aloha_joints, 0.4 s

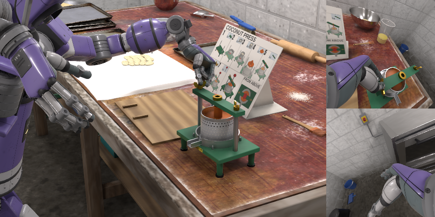R joints 90 131 -28 122 105 -77 114, 302 -458 1324, 72 32 -61, 12 -93 -34, 96, tips 15 -12 123, 21 106 124, 4 106 125, -13 107 122. L joints 62 61 -20 78 91 -76 40, 544 361 1034, -6 -76 -64, -88 -26 39, 0, tips 13 -37 123, 16 -59 126, 7 -45 62, -10 -44 56. Torso joints 461. Base. Camera 470 -1335 1678, -3 92 -40, 100 3 -3
[1.077, 1.064, -0.342, 1.369, 1.586, -1.326, 0.697, 0.00, 0.013, -0.037, 0.123, 0.016, -0.059, 0.126, 0.007, -0.045, 0.062, -0.010, -0.044, 0.056, 1.564, 2.281, -0.491, 2.133, 1.828, -1.336, 1.984, 1.00, 0.015, -0.012, 0.123, 0.021, 0.106, 0.124, 0.004, 0.106, 0.125, -0.013, 0.107, 0.122, 0.461, 0.000, 0.000, 0.000]

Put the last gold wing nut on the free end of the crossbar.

[1.091, 1.055, -0.346, 1.344, 1.583, -1.333, 0.682, 0.00, 0.015, -0.048, 0.120, 0.018, -0.045, 0.121, 0.007, -0.045, 0.062, -0.010, -0.043, 0.056, 1.563, 2.281, -0.489, 2.134, 1.828, -1.336, 1.985, 1.00, 0.015, -0.012, 0.123, 0.021, 0.106, 0.124, 0.004, 0.106, 0.125, -0.013, 0.107, 0.122, 0.461, 0.000, 0.000, 0.000]
